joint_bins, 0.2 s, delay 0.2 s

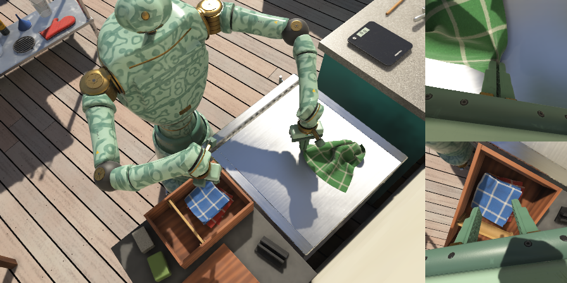R joints 87 31 -63 91 141 -139 -17, 508 -146 189, -9 11 -99, 78 63 1, 50. L joints 98 37 -108 77 115 -78 31, 586 243 30, 9 -6 -99, -51 -86 1, 2. Torso joints 308. Base. Camera 901 -306 1177, -43 23 -87, 62 77 -10

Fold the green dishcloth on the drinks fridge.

128 134 126 131 128 131 120 116 130 121 124 135 123 131 157 5 129 128 128 128
